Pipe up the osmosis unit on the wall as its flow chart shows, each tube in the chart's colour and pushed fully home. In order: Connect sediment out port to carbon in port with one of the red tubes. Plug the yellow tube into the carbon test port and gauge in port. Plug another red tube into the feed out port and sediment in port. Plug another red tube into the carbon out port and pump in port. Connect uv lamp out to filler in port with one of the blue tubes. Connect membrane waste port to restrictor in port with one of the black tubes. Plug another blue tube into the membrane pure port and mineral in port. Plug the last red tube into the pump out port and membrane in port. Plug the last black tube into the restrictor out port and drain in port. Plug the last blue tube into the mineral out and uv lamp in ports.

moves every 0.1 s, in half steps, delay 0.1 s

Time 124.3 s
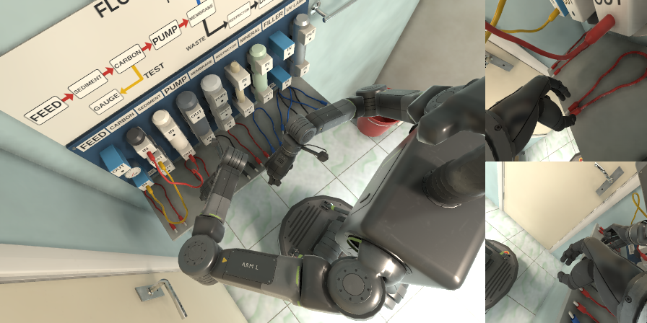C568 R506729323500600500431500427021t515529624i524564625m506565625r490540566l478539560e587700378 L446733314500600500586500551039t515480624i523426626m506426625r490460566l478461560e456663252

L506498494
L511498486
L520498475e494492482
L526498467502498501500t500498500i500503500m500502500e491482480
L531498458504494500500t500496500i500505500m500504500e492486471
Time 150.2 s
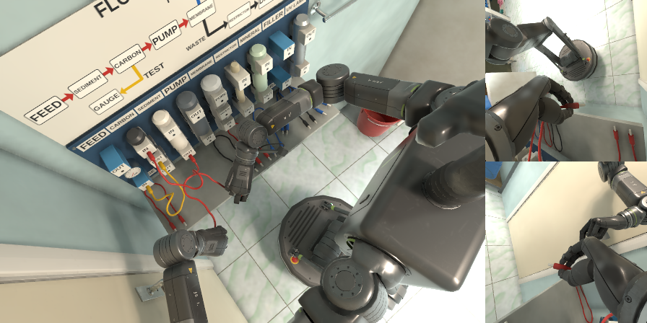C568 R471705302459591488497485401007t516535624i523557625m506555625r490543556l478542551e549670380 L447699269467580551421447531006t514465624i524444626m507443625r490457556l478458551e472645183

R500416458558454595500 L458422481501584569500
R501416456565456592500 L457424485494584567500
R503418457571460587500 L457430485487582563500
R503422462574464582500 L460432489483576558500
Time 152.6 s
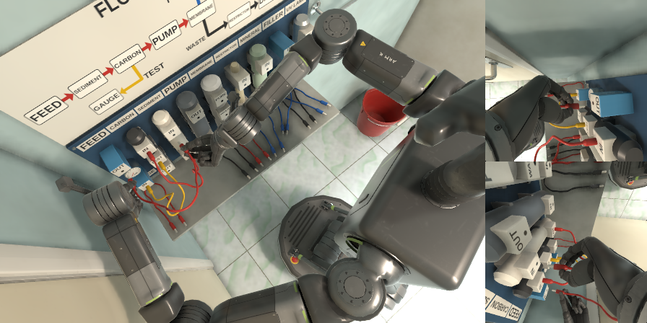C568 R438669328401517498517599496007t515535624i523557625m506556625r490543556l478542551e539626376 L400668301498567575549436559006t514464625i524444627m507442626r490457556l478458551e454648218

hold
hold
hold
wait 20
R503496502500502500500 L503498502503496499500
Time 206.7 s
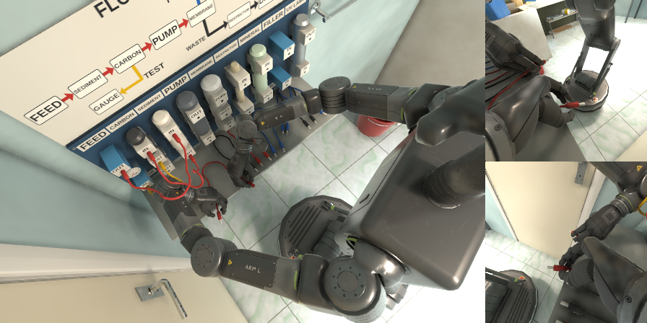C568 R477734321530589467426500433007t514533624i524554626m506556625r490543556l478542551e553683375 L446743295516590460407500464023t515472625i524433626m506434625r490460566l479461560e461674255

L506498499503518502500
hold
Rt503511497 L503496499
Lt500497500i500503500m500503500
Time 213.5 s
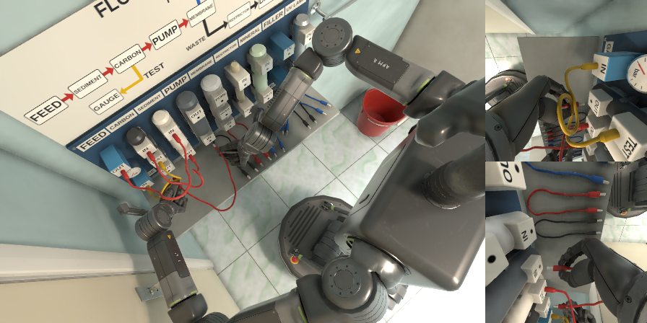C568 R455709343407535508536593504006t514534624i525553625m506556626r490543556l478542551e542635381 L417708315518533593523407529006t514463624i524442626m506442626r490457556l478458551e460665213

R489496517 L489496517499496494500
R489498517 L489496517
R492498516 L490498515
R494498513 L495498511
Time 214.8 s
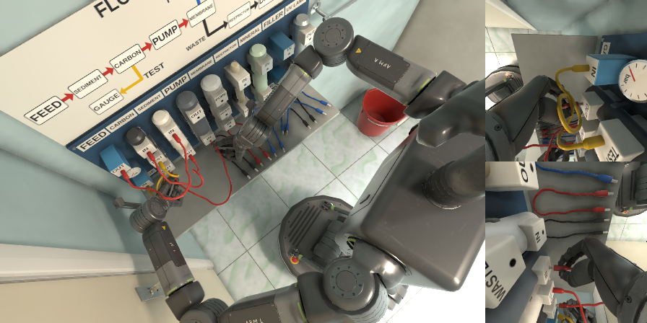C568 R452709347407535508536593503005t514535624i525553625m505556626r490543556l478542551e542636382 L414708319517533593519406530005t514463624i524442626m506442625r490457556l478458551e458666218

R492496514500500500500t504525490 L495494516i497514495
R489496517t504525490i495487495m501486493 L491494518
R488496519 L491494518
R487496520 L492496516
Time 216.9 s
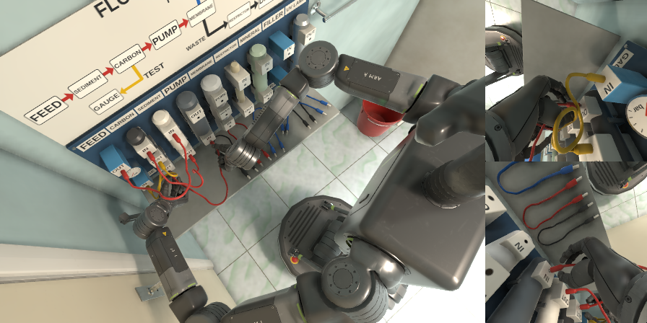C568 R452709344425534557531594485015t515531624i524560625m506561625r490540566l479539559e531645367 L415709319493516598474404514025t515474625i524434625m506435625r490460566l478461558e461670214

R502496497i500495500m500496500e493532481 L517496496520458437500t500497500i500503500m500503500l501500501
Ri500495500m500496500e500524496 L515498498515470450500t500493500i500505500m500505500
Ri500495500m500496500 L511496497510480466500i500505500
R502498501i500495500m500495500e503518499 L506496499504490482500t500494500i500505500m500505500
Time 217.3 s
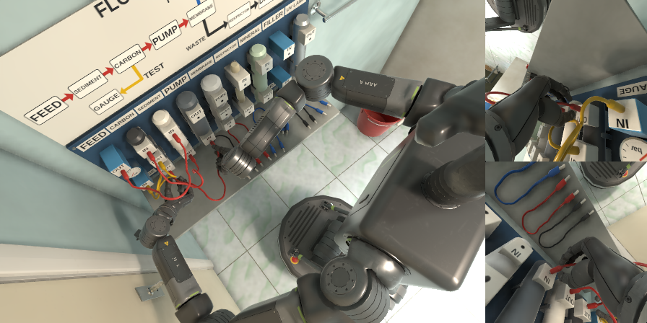C568 R452708344429533562530594484011t515530624i524555626m506557625r490540566l479539560e531650366 L416708318475511596443418495014t515468625i524439626m506439625r490460566l479461559e463672211

R501498503i500494500m500495500e503518499 Lt500495500i500505500m500505500
R500498507i500494499m500495500e503522499 Lt500495500i500505500m501505500
R498496511i499499499m500494499e505514503 Lt500495500i500506500m501505500
R497496512m500494499e503516499 L502496504t501495500i500506500m500505500
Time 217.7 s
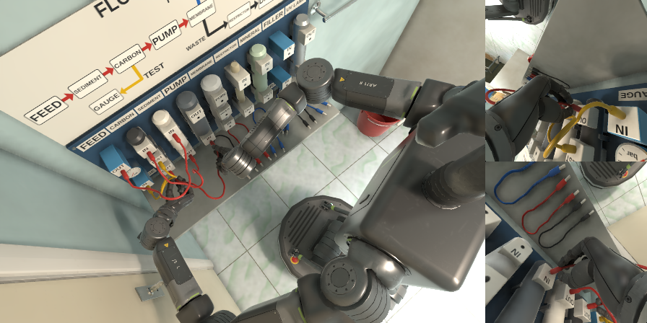C568 R452708344429533562530594484006t515530624i524550626m506552626r490540566l479539560e532653366 L416708318474511596440420493002t514462625i524445626m507445625r490460566l479461559e463672211

R498496515t500502500i499498499m500499499e505514503 Lt501500500i500506500m500505500
Rt501508498i499494499m499497498r500500499l500500499e503510502 L497498508m500506499
Rr500500498 L495500511i499502499m500507499
Rt500506498l500500498 L491498511t502489497i498506498m499505498
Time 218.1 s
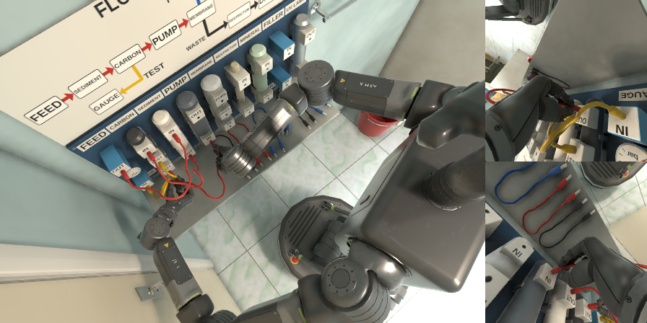C568 R452708345429533562530594484001t516535623i524550626m506551625r490540565l478539559e533655367 L416709318475511596440420494000t514463625i524449626m507449626r490460566l479461559e463673212

L488498511r500499499l500500499
Ri498495498m500497498r500500499 Lt502489497m499503497r500499498
hold
Rm500497499 Ll500500499
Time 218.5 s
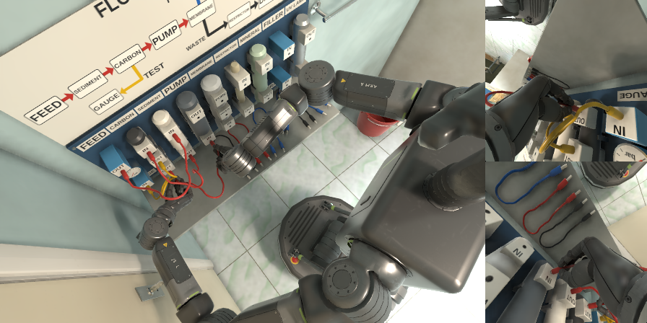C568 R452708345429533562530594484000t515536623i524550626m506550625r490540564l478539558e533655367 L415709318475511596440420494000t512460624i524449626m506448626r490459564l479461558e463673213

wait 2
R498500511 L493498512
R496500514e503512499 L490496513
R492502521e506516501 L485496517
R487502528e506522499 L481496523
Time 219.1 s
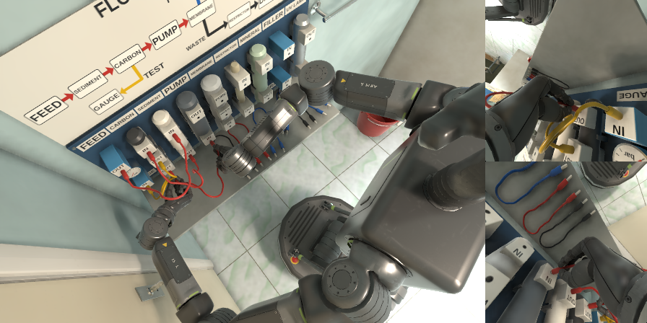C568 R452708345429533562530594484000t515535623i524550625m506550625r490540564l478539558e533657367 L415709318475512596440420494000t512460624i524449626m506448625r490459564l479460558e462673213

R482502536e503510499 L478496528
R475502543 L476498535
R473500547 L476500535
R473500547 L476498535
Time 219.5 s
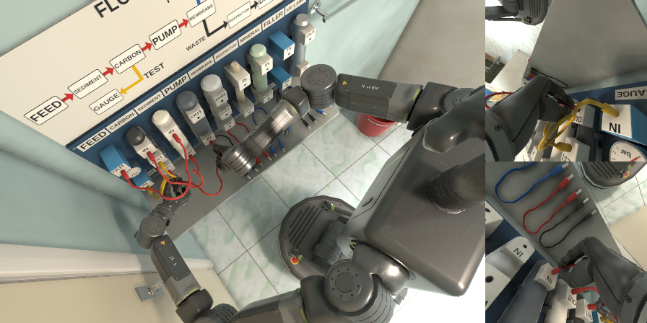C568 R451709346428534561530594484000t515536622i524551626m506551625r490540564l478539558e534659367 L414708319475512596440420494000t512459624i524449626m506447625r490459564l479460558e462673217

hold
hold
hold
hold
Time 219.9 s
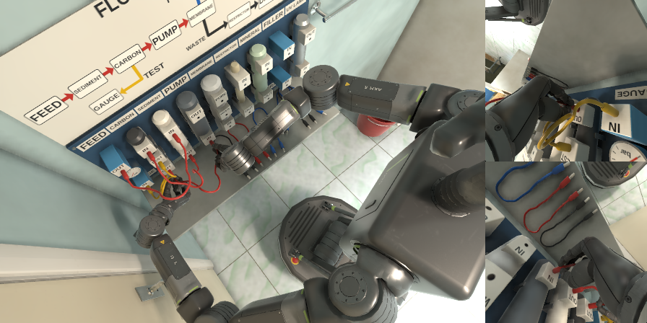C568 R451708346428534561530594484000t514538622i525552626m506552625r490540564l478539558e534659367 L414708319476512596439421495000t512458623i524449626m506447625r490459564l479460558e461673218

R478504543 L477500533
R477504545
R476504546
R476504542
Rt502505499i497492497m500495498
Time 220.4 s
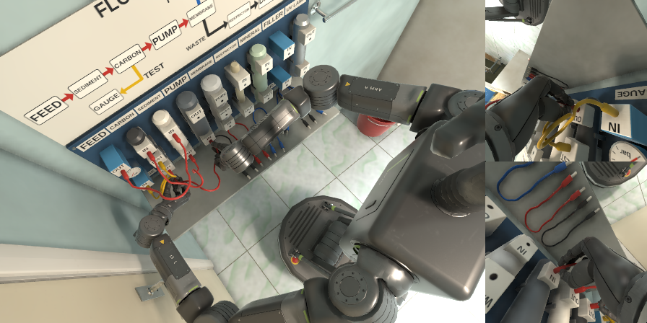C568 R450709348428534561530594484003t514534623i525553626m506552625r490540564l478539558e534659367 L414708319476512596439421495000t511458623i524449626m505447625r490459564l479460558e461673218

Rt502507499i497491497m500494497r500500499
Rt502508499i497490497m500493497l501501499
Rt502510498
Rt503511497i496489496m500492496r500500499
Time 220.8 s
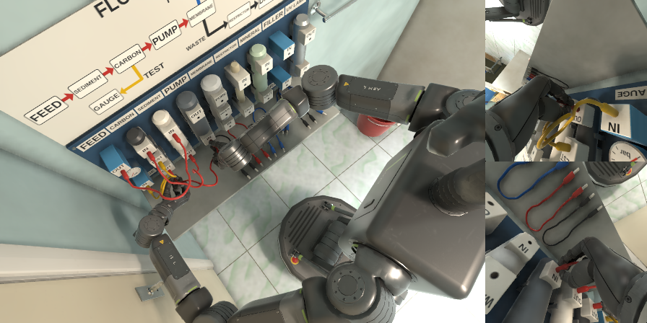C568 R449709349428533561530594484003t513534624i525553627m506552626r490541564l479540557e534659367 L413708319476512596439421495000t511458623i524449626m505447625r490459564l479460558e461673218

Rt503513497i496488496m499491496
R492498524t503514496i496487495m499490495r500500499 L480500532
R494498520 L483498527
R496498514t503516495i495486495m500489495r500500498l500500499 L490498520
R501498506t503517494m499488494 L497498512
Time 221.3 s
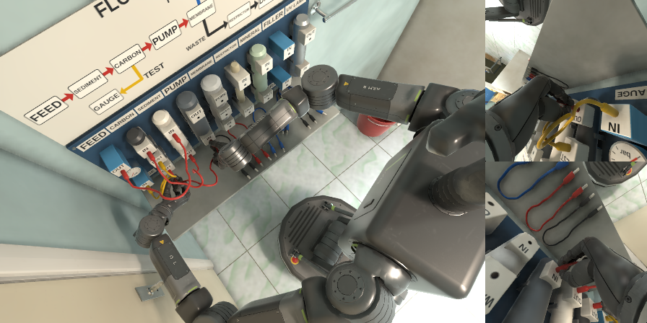C568 R449709349428533561530594484002t513535624i526552626m506552626r490541563l479540557e534659367 L414708319476512596439421495000t511458623i524449626m505447625r490459564l479460558e461673217

R503498502t503515495i495489496m499491495r500500499 L500498507t504496499i499504499m500504499
R503498502t502506498i497498498m500500497r500499501l500500501 L501496506t504503500i500496500m501497499r500500501l500500501
R504498500t502496500i499511500m501512499r500499503l500499503 L503496507t504511501i501487501m501489500
Rt502493500i499513499m501514499r500499503 Lt504514501i500485500m501487500r500500502l500500502
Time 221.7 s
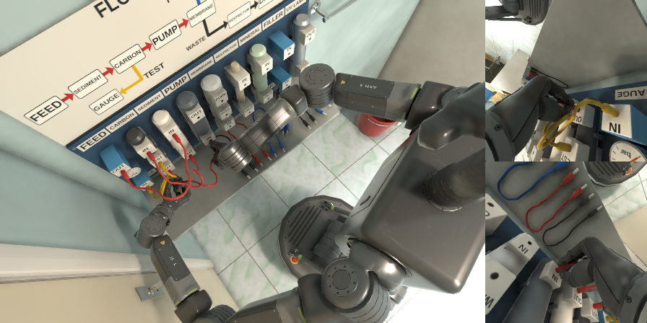C568 R449709349429533562529594484004t513534624i525553626m506553626r490541563l479540556e534658367 L414708319475512596440420494000t512459623i525448626m506446625r490459565l479460558e462673214

Rt502493501i499515499m501514500r499500503l500499502 Lt502514501i500485499m500487501r500501501
Ri499509499m500507501r499500502l500500501 Lt501511500i499493498m500494500r499501501
Ri499503499m500502500 Li499498499m500499500
Ri499499500m500499500r500499501 Lt501505500i499501500
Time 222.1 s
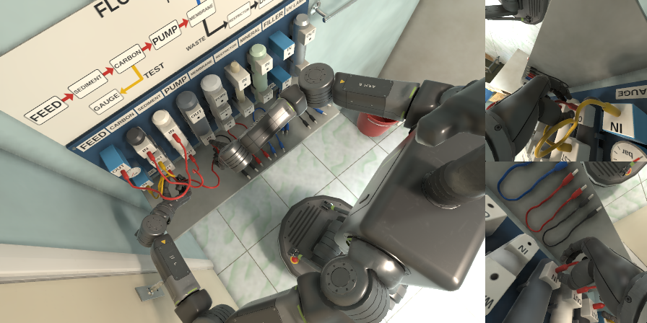C568 R449709349429533562530594484025t515527624i524568626m506568625r490541566l478539559e534658367 L414708319475511596440420493025t515473624i524433625m506433625r490460566l479460560e462673214

R503496502t500501500i500499500 L499498497
R510496499 L500500493t501502501
R526496488 L503504483t500500501
R546494472 L508506472r501500500
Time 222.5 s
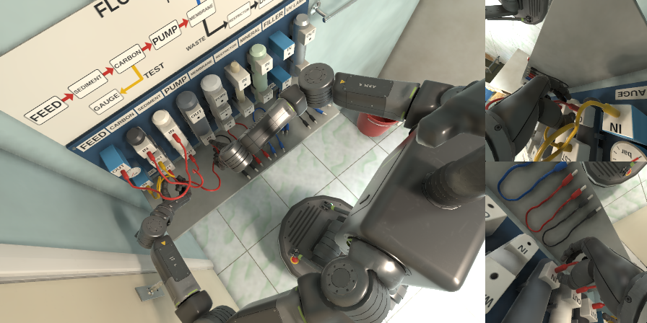C568 R450708348429533562530594484024t515527625i524566625m506567625r490540567l478539559e534658367 L414709318475511596440420493028t515476624i524433625m506434625r490460566l478460560e463673213

R565492453 L518510457491496504500t500499500
R580490437 L532514437477492507500t500499500
R589490426496502502500r500500499 L549520422460484511500t500498500i500499500
R591490418491506504500 L564524413448476512500t501489497i500504499m500505498r500500498l500500499
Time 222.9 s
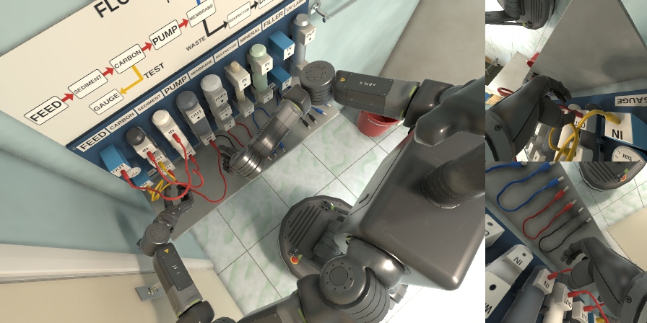C568 R462707339429533562530594484024t515527625i524566625m506567625r490540567l478539559e535660369 L417712309471519594442418499026t515475624i524433625m506434625r490460566l479460560e465667202

R588492420483514508500t500502500m500499500 L575524415443464512500t500497500i500501500m500502500r499500500l500501500
R578496428474522512500t500509498i499496500m500496499r500501498l501500499 L579524419445452506500t500492498i500503500m500503499r500500499l500500499
R573504440465530514500t500503499i500499500m500499500r500501500l501500500 L583522427455440493500t499503501i500499501m500499501r500500501l501500500
R570512452456536517500t500499500i500499500e520540503 L590522436468430473500t500495499i500502500m500503500r500500499
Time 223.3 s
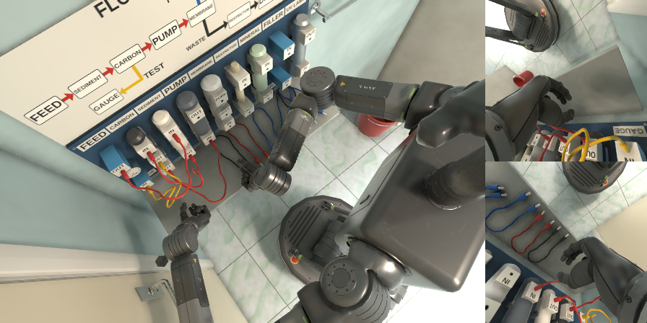C568 R476706326432536564523593473020t515530624i524566625m506565625r490540566l478539559e536664367 L428717294452544576446417514018t515469624i524435625m506436624r490460566l478461559e467659194

R568518467449542518500r500500501l500500501e533546516 L592522447482426449500t500504501i500500501m500499501r500500501
R563526483440548517500 L596522459496422424500t500503501
R557534503434554511500 L592518477502424409500i500499500
R548538521431558509500 L586514497503428401500m500499500
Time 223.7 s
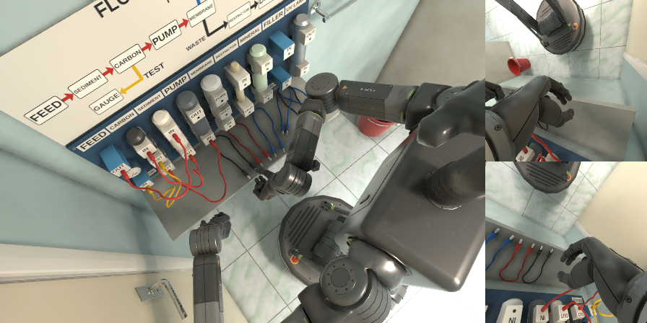C568 R491711319447553566499577436020t515530624i524565625m506565625r490540566l479539560e546678372 L448723281444574538418444489019t515470624i524436626m506436625r490460566l479461559e469657190

R544540532431558504500 L574508521498436405500
R540540537429558500500 L567506540488442417500
R541538540430556494500 L560502552478452437500
R541536540431556490500e621542533 L559504556471462456500
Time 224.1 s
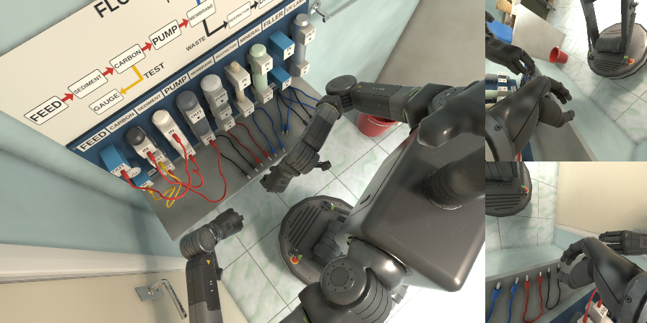C568 R500720323469580551468541415021t515529624i524565625m506565625r490540566l479539560e568691380 L463726284483597519412494453020t515471624i524435625m507436625r490460566l479461559e467663196

R540534537437550487500 L559504553472472473500
R538530533443546486500 L557506548479482485500
R536526529450538483500 L550506541488488493500
R531520526457532482500 L541506533
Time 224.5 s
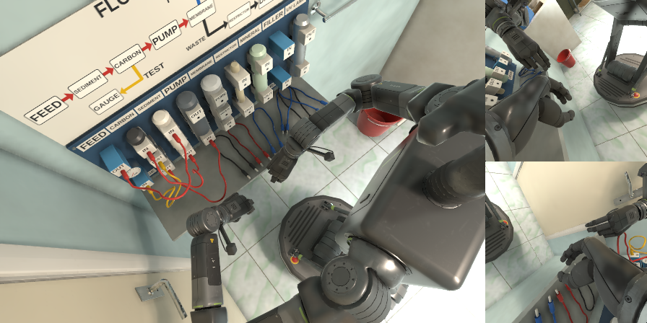C568 R507726329487596525445513418021t515529624i524565625m506565625r490540566l479539560e584695384 L473727292498600502420500440020t515471624i524435625m507436625r490460566l479461559e464668204

R525514520466524486500 L532504525
R517510515478518491500 L521502515
R512504507487510494500 L512502507
R505502503
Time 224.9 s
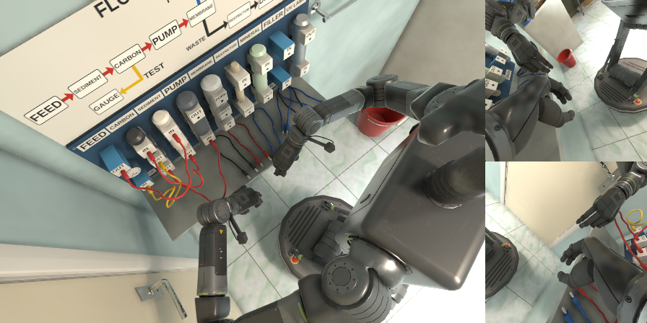C568 R512730332499600502432501427021t515529624i524565625m506565625r490540566l479539560e595696385 L479728297499600500422500438020t515471624i524435625m507436625r490460566l479461559e464671208

hold
hold
hold
R502498501
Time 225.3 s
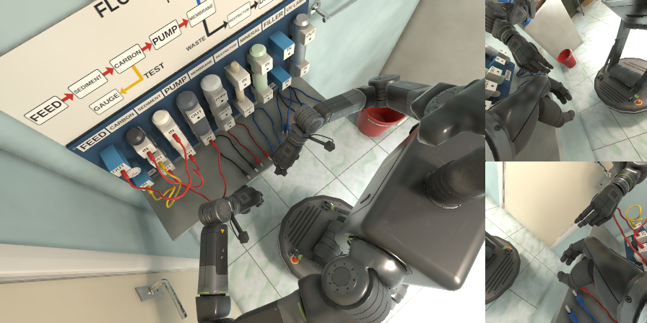C568 R513730332500600500430500428021t515529624i524565625m506565625r490540566l479539560e596696385 L480729297499600500422500438020t515471624i524435625m507436625r490460566l479461559e464672208

hold
hold
L500498500
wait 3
B498499496
B491496483
B480492464
